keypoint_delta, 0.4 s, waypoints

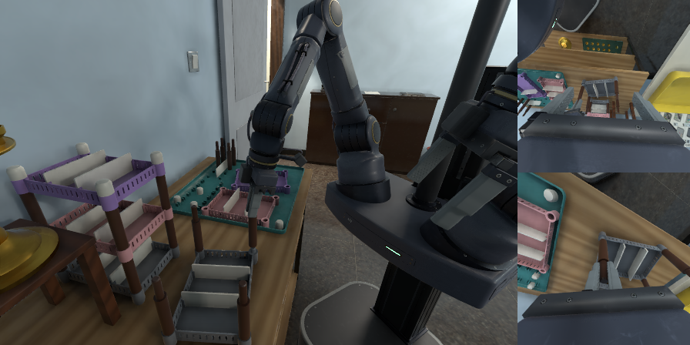R -16 339 494, -20 98 -6, 25 0 -97, 13. L 237 169 290, -39 91 12, -29 0 -96, 110. Base. Camera 1273, 0 43 90, 100 0 0

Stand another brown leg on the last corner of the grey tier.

R499502501504499489498499513 L500500501501500498499500498 B500500500
